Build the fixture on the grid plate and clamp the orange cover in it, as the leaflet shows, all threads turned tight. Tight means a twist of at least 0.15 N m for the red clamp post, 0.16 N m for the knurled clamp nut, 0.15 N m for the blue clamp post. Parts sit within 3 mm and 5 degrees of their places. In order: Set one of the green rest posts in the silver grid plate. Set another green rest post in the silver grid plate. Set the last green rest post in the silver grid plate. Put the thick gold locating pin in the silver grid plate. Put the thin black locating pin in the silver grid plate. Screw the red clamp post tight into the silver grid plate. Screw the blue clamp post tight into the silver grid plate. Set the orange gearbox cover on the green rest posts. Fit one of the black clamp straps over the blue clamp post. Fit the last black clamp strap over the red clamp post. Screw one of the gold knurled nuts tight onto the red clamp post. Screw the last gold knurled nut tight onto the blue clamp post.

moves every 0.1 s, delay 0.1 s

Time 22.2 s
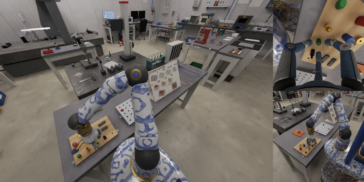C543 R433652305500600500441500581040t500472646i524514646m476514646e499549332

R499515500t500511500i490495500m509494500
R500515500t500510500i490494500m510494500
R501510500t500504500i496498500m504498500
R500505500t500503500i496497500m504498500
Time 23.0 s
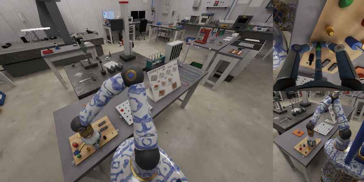C543 R433658305500600500442500581014t500485646i513507646m486508646e495550333

Rt500521487i475485481m526484480
Rt500522486i473485479m528484478
R500491500t500523486m528483478
R500476501i472484478m529483477e514495497
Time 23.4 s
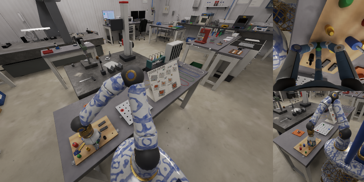C543 R433658305500600500442500581011t500487645i512507645m487507645e495550333

R505465505e526492496
R513461514e537493496
R523468524e546497499
R533483532e550504504
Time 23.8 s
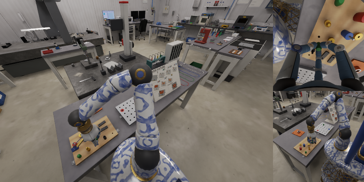C543 R436646307500600500442500581011t500487645i511507645m487507645e505547331

R539495538e551509505
R540499540e551513504
R540500539e550515501
R541500540e549516498
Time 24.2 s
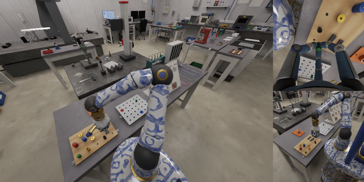C543 R450641322500600500442500581011t500487645i511507645m487507645e527551332

R541500540e546516495
R540500540e542516492
R540500540e539517491
R541500540501500500500
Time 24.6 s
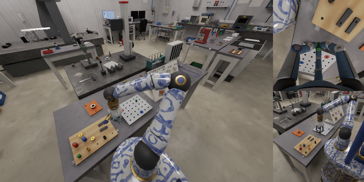C543 R467641339500600499442500581011t500487645i511507645m487507645e546558331

R540500540
R540500541
R540500541e523515492
R540500541m528482477e520516494
